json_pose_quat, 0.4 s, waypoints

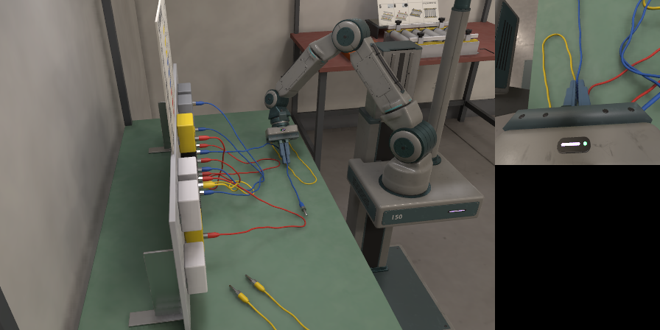R -123 -362 22, 61 5 -79, 7 -100 -1, 3. Base. Camera 1192 -649 821, -85 10 -52, 13 99 -2
{"arm": {"position": [-0.123, -0.362, 0.022], "rotation": [0.017, -0.946, -0.030, -0.324], "gripper": 0.003}, "base": [0.000, 0.000, 0.000]}

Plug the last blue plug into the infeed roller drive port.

{"arm": {"position": [-0.133, -0.361, 0.020], "rotation": [0.016, -0.946, -0.034, -0.322], "gripper": 0.000}}
